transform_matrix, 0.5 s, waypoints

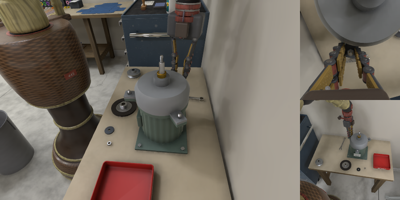R 697 112 899, 0 -8 -100, -98 -18 2, 20. Camera 881 -316 1191, -45 60 -66, 83 55 -6
matrix: 0.185 -0.983 -0.005 0.697 -0.979 -0.184 -0.084 0.112 0.082 0.020 -0.996 0.899; gripper: 0.020

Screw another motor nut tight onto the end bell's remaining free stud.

matrix: 0.807 -0.590 -0.002 0.696 -0.588 -0.804 -0.082 0.114 0.047 0.068 -0.997 0.908
